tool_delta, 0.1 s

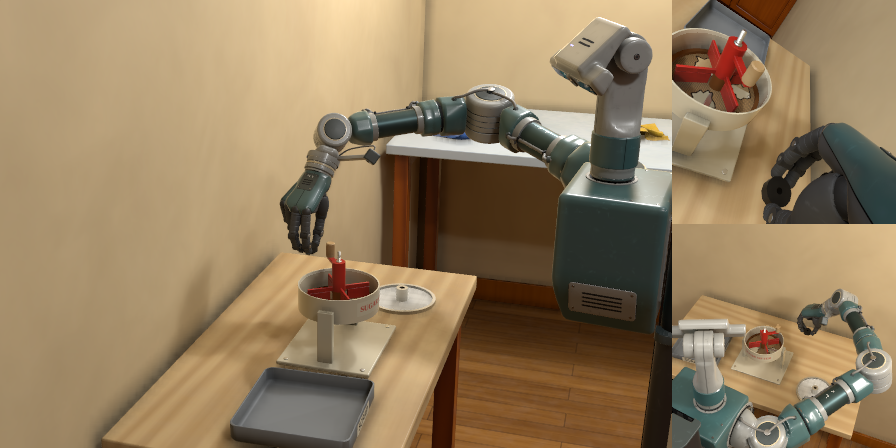R -47 689 1736, -1 100 -1, -52 -1 -86, 22, tips 16 28 124, 24 66 125, 6 65 125, -10 43 56, -22 42 50. Base. Camera 826, 0 35 94, 100 0 0

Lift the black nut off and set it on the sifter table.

R488489552501499520485t501512496i499492498m500495498r500500500l501499501
